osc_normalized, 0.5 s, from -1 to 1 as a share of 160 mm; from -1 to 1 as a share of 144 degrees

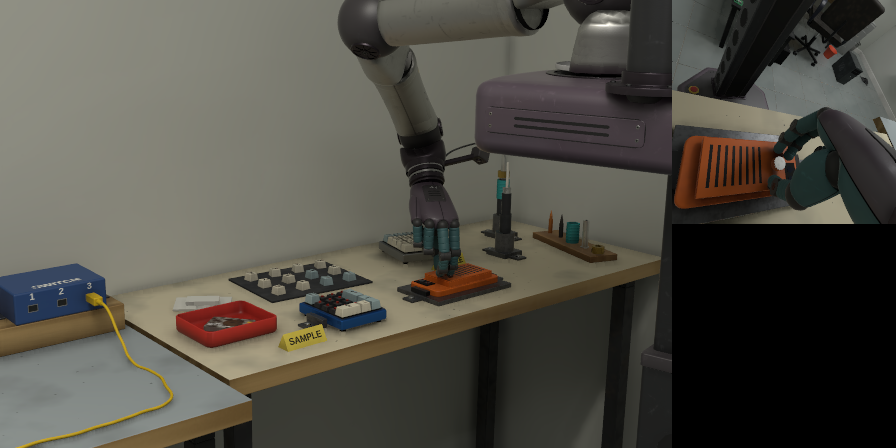R 422 -203 866, 0 0 -100, -76 66 0, 25, tips 14 27 124, 23 68 126, 6 67 125, -10 41 62, -22 40 55. Base. Camera -442 1091 1311, 63 -74 -24, -76 -65 0

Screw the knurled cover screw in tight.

[0.007, 0.010, 0.005, -0.001, 0.002, 0.338, 0.47, 0.000, 0.000, 0.000, 0.000, 0.000, 0.000, 0.000, 0.000, 0.000, 0.000, 0.002, 0.010, 0.001, -0.003, 0.019, 0.000, 0.000, 0.000]
